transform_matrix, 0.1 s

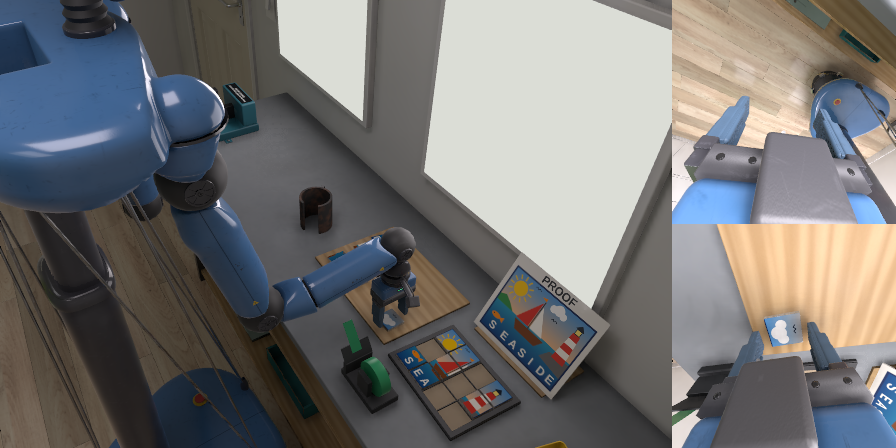R 476 -276 35, 0 0 -100, 100 -2 0, 64. L 173 561 -4, 0 1 -100, 26 -97 -1, 94. Base. Camera -151 -965 1092, 43 63 -64, 83 -56 1
right matrix: 0.018 1.000 -0.003 0.476 1.000 -0.018 0.002 -0.276 0.002 -0.003 -1.000 0.035; gripper: 0.064
left matrix: 0.966 0.257 0.001 0.173 0.257 -0.966 0.006 0.561 0.003 -0.005 -1.000 -0.004; gripper: 0.094
base: 0.000 0.000 0.000

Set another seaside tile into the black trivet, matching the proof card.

right matrix: 0.018 1.000 -0.003 0.476 1.000 -0.018 0.002 -0.276 0.002 -0.003 -1.000 0.033
